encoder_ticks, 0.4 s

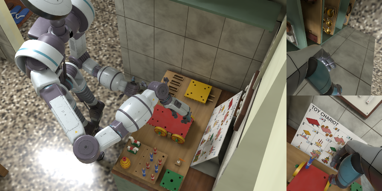R joints 81 42 -77 108 40 -83 73, 722 -116 1068, 3 -1 -100, 99 -14 3, 24, tips 21 36 154, 34 80 154, 9 80 154. L joints -4 2 -17 107 132 99 156, 332 275 712, -44 83 -34, -71 -9 70, 56, tips 22 -19 153, 30 -96 155, 6 -96 154. Torso joints 557. Base. Camera 834 -949 2585, -19 50 -84, 95 31 -3
2975,2520,1169,3282,2504,1099,2882,24,21,36,154,34,80,154,9,80,154,2002,2075,1858,3260,3555,3180,3827,56,22,-19,153,30,-96,155,6,-96,154,557,0,0,2048

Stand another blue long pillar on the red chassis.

2922,2681,1173,3369,2511,1176,2855,24,21,36,153,34,80,154,9,80,154,2000,2075,1858,3257,3555,3179,3828,56,22,-20,153,30,-96,155,6,-96,154,558,0,0,2048
